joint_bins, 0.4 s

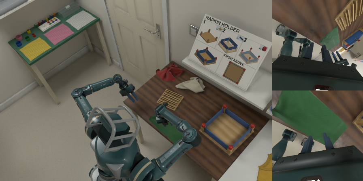R joints 112 14 -109 104 -83 76 40, 425 -20 859, 18 -8 -98, 71 -68 19, 36. L joints 67 83 -67 107 -58 71 -125, 409 301 870, 10 -63 -77, 57 -60 56, 28. Torso joints 265. Base. Camera -169 -654 2369, 33 53 -78, 73 -67 -14

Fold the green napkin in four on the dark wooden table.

119 102 134 83 146 134 161 97 136 133 132 126 116 145 170 73 128 128 128 128
